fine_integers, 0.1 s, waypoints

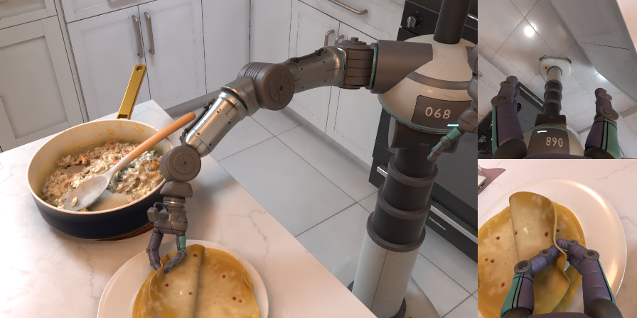R 505 -462 48, 76 0 -65, -11 -98 -13, 0, tips 0 -3 94, 8 4 96, -8 5 96. L 326 -5 198, 0 0 -100, 0 -100 0, 83, tips 0 50 96, 8 -49 97, -8 -49 97. Camera 1002 -244 719, -76 -14 -64, -18 98 0
50538,-46156,4790,-27809,2445,-12727,0,0,-303,9372,760,427,9568,-760,537,9565,32590,-468,19830,-31415,-3,3,8320,0,5004,9598,760,-4933,9671,-760,-4933,9671

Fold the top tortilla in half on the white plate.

50502,-46353,4453,-27921,2498,-12835,0,0,504,8937,760,-364,9197,-760,-132,9223,32590,-463,19828,-31416,-3,0,8320,0,5004,9598,760,-4933,9671,-760,-4933,9671
